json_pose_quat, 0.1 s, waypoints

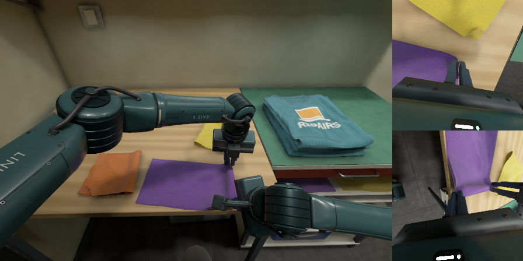R 371 -104 841, 51 17 -85, 83 17 53, 3. L 512 -104 840, 11 -3 -99, -10 -100 2, 9. Base. Head 0 40. Camera 114 0 1299, 77 0 -64, 0 -100 0
{"right": {"position": [0.371, -0.104, 0.841], "rotation": [0.149, 0.601, 0.749, 0.235], "gripper": 0.003}, "left": {"position": [0.512, -0.104, 0.840], "rotation": [0.012, 0.997, -0.048, 0.054], "gripper": 0.009}, "base": [0.000, 0.000, 0.000], "head": [0.001, 0.698]}

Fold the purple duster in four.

{"right": {"position": [0.373, -0.089, 0.866], "rotation": [0.172, 0.521, 0.807, 0.217], "gripper": 0.000}, "left": {"position": [0.514, -0.089, 0.864], "rotation": [0.038, 0.997, -0.047, 0.052], "gripper": 0.007}, "head": [0.000, 0.696]}
